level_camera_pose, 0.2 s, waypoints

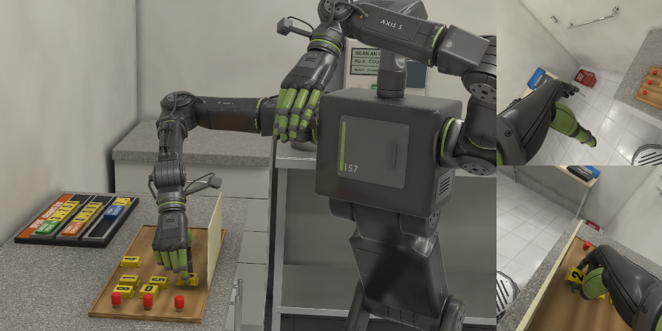R -112 632 1385, 22 98 -1, -7 1 -100, 14, tips 15 26 124, 15 68 125, 6 44 71, -10 40 63, -21 40 57. L 95 269 1222, 0 100 0, 56 0 83, 96, tips 15 12 123, 21 -106 124, 4 -106 125, -13 -107 122, -28 -104 102. Base. Camera 671, 1 27 96, 100 -3 0
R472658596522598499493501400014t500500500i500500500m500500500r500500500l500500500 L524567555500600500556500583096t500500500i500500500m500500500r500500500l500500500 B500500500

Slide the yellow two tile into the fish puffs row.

R471655599522597498486501401000t502518495i502483495m500500498r500500498l500500498 L524567556
